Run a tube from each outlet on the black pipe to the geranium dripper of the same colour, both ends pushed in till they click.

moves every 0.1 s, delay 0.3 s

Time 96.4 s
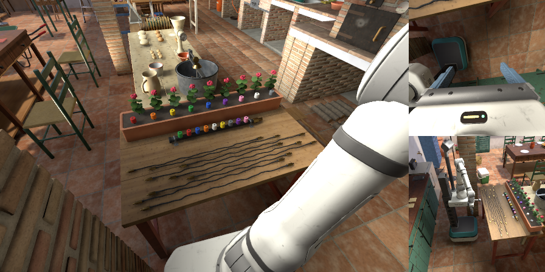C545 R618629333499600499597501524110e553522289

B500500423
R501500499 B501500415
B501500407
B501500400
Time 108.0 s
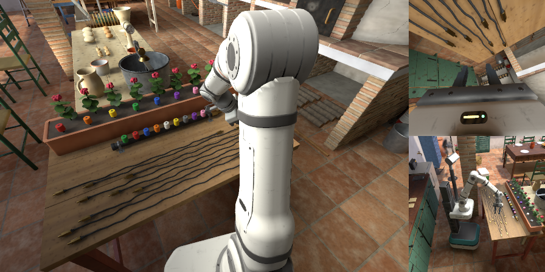C545 R542627393566574513501481598042e520526313

R460522531495478488500
R471534523496483490500
R483542514497488493500
R494538506
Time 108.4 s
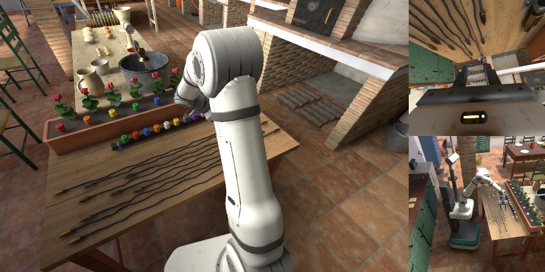C545 R523632408572563529467493594042e508534324

R499526501500498499500
R501513499
hold
hold
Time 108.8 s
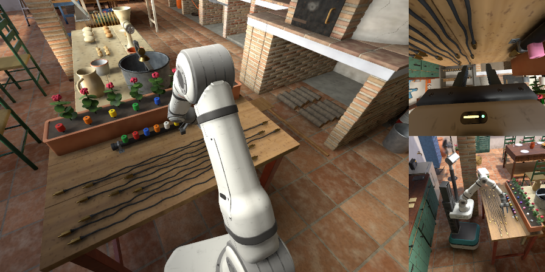C545 R516647413573557538454500589042e500544334

hold
hold
R506503504500500500478
R513507508
R521513513
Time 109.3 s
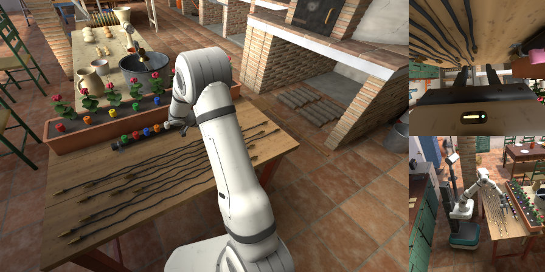C545 R516649413573557538454500589042e499546336

R525517515
R522519513
R515518509500499501500
R507514504
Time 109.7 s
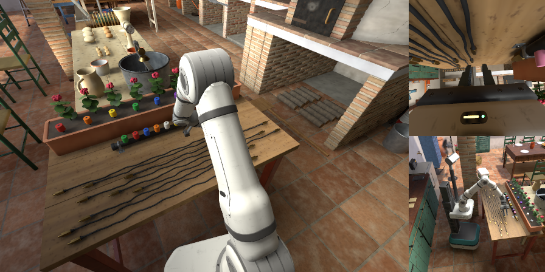C545 R521652416573557538454500589020e501548339

R502509500
R497504495
R494501491
R487499488
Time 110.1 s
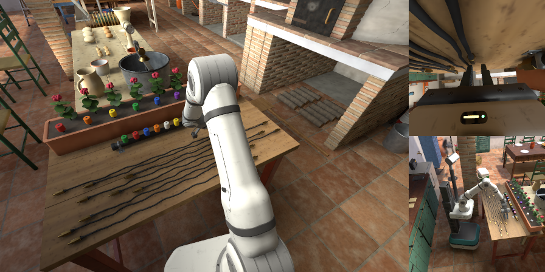C545 R528659420572558538453500588020e504552344

R480499487
R479500489
R482500491
R490502495
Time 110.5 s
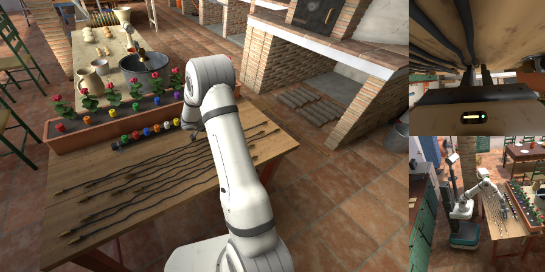C545 R525660417572558539453500588020e502552343

R497503498500500500480
hold
hold
hold
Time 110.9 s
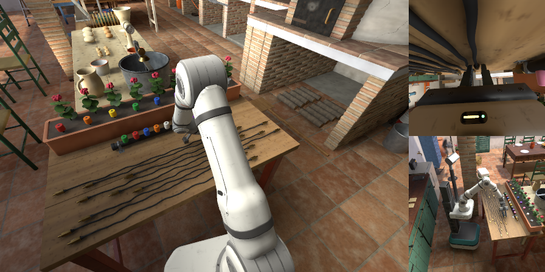C545 R518660414572558539453500588020e498552341

hold
hold
R501499500
R501490500500501501500
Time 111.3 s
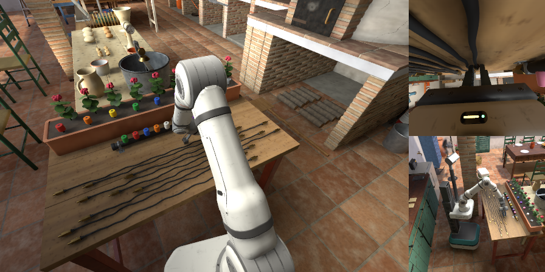C545 R518661414572557539453500588013e497552341

R501479500500502503500
R501473500501506510500
R501472500502510516500
R501472500503512520500
R500473500504513522500
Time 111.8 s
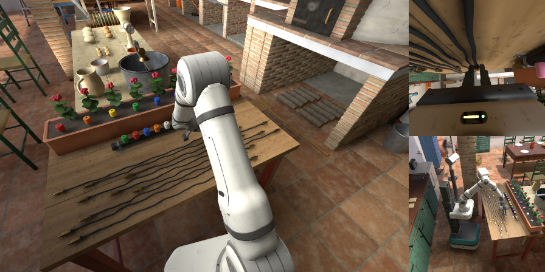C545 R518655413571560537455498589013e499549339

R499473500504514523500
R497473502503514523500
R494474503503513523500
R492476505503513523500
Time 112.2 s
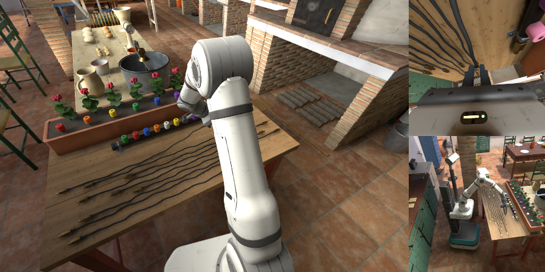C545 R518644413556578529475483595013e507539331

R488479507503513523500
R485481509503513523500
R482484510504514523500
R481486511504514524500
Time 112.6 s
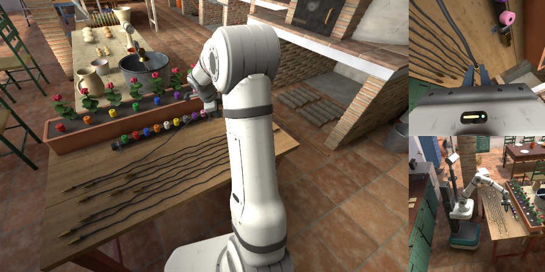C545 R515634415532592524501475597013e515533324

R479490513503513524500
R478493514503513523500
R477498514503514523500
R477503514504514523500
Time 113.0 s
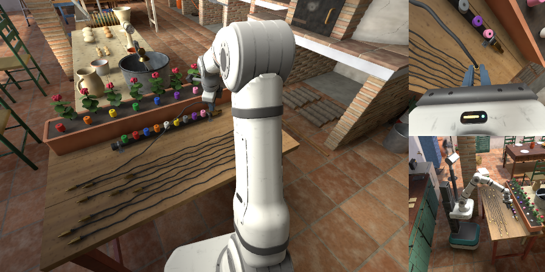C545 R508627419505597525529475592013e519531322

R479508515504513523500
R480512515503513523500
R480516516503512521500
R481519516503510518500
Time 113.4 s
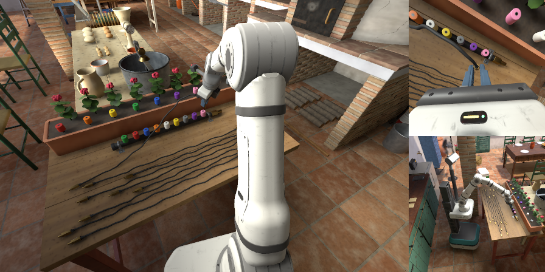C545 R498627425479593531554485583013e521532324

R483519514502506511500
R488516511
R493509506
hold
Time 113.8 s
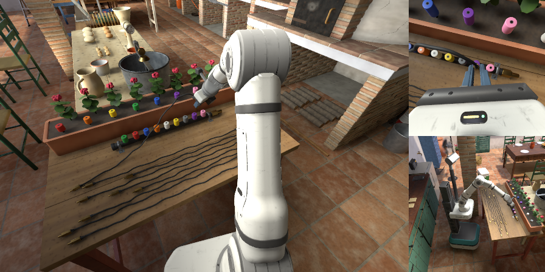C545 R490634432460583539569499572013e522536330

R500500499
hold
hold
hold
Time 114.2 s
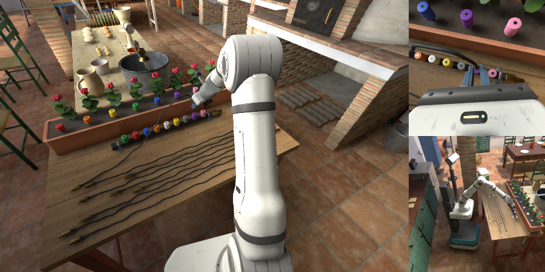C545 R487637435459582540569500572013e521539334

hold
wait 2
R501503497501500501500
R502506495
R502508496501500501500
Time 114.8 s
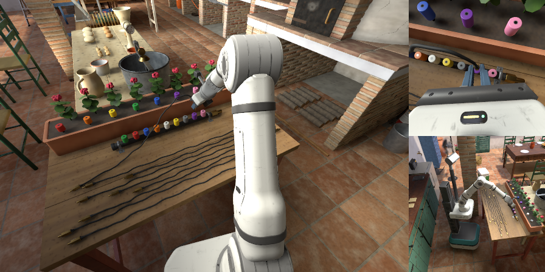C545 R487638434459582540569500572013e521539334

R501507499
R499507500
R498505502
R497503502
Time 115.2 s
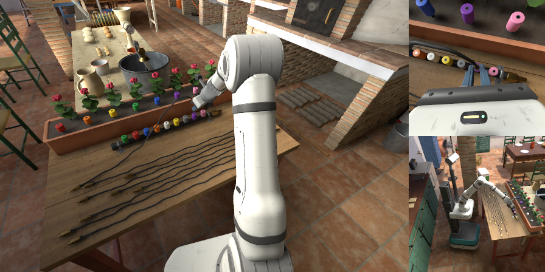C545 R488640433458581541569500572013e521539334

R498502502
R499502501
R499503501
R499504501
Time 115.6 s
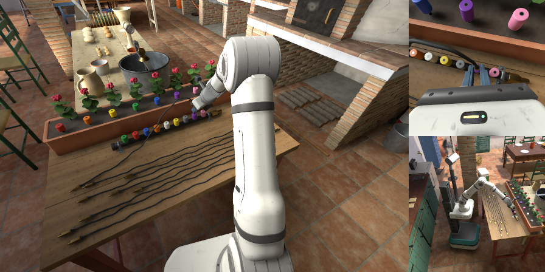C545 R487642434458581541569500572013e521540335

R499507500499500500500
R499510501
R499513501499499499500
R499515501499493499500
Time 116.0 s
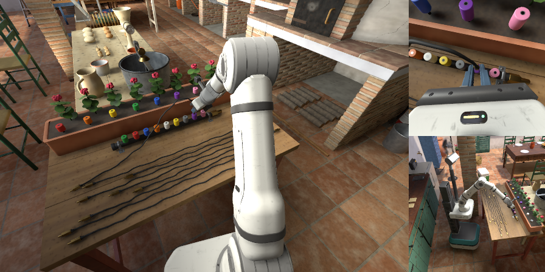C545 R487643434458581541569500572013e520541336

R499516501498486498500
R499517501498478498500
R499517501498473498500
R500517500498478498500
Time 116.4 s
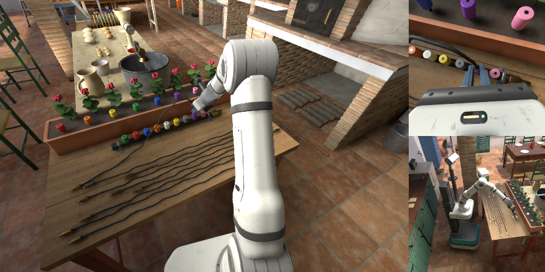C545 R487644435455580539564500577013e521542338

R500517500498488497500
R500517500499504497500
R500517500498518498500
R499515500498525498500
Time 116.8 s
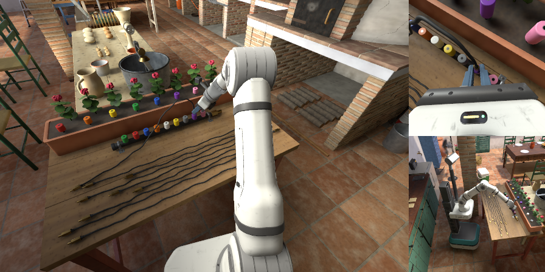C545 R486645435445581522537500593013e523547344

R499514500498525498500
R499514500498518499500
R500513500498510499500
R500509500498504499500
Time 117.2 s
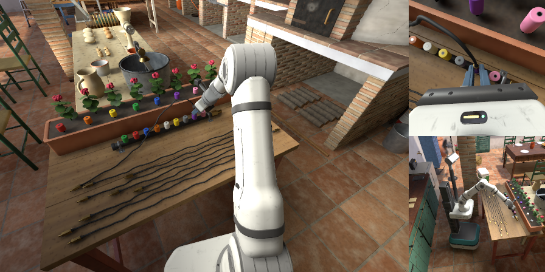C545 R486647435453581535559499581012e522545342

R500503500499501500500
R500499499
R500495499
R500494499
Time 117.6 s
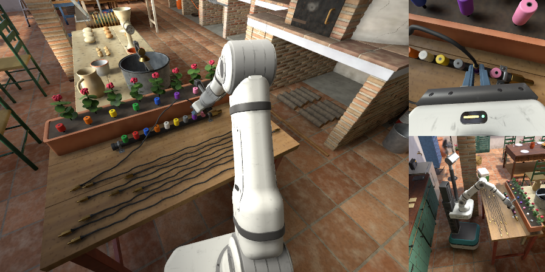C545 R487647435458581541569499572012e520542339

hold
R501494499501500501500
hold
hold
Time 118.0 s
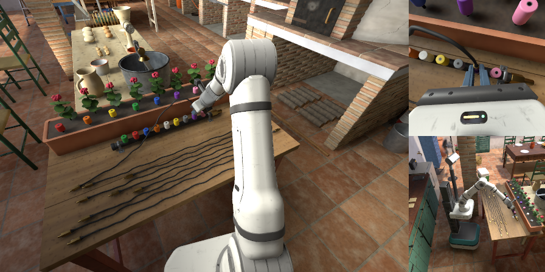C545 R487647434458581540569500572012e520542337

R500494499501500501515
hold
hold
R501496498500500500500
hold
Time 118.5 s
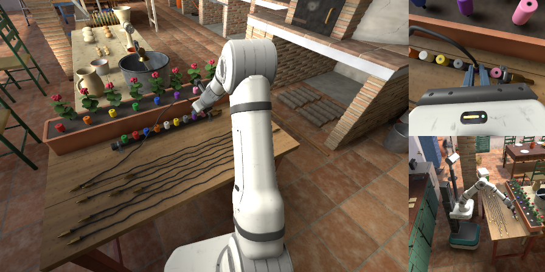C545 R487647434458581540569500572012e520542337

hold
R501499499
R505492495
R510482490
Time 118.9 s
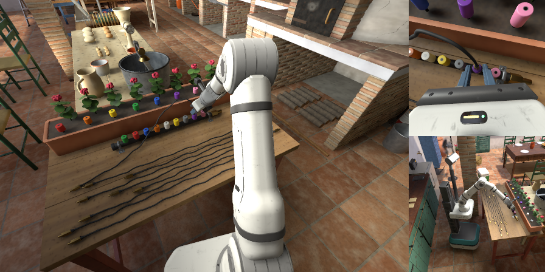C545 R487645434458581541569500572027e520541337

R518469481499501501500
R520462473496502503515
R503467463490505508500
R479477456484508512500
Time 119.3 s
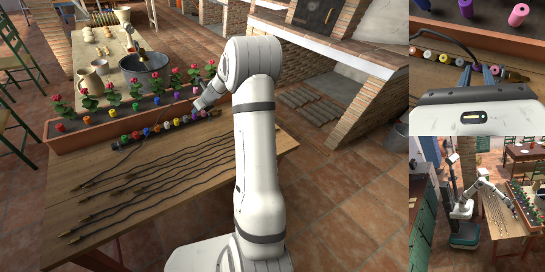C545 R489642432458581541569500572027e522539334

R461487455481510513500
R454493458479511513500
R451497461478511512500
R448499463478511512500
